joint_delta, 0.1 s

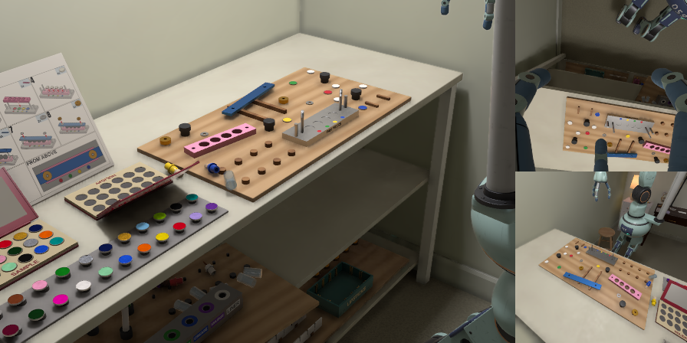R joints 28 -5 117 4 61 -118, 309 -158 311, 0 0 -100, 3 100 0, 129, tips 0 -72 147, 63 36 147, -63 36 147. Torso joints 277. Base. Camera -705 1087 779, 73 -47 -50, -54 -84 -1

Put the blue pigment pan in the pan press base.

R498526524502450543486t500507499i491495499m509495499
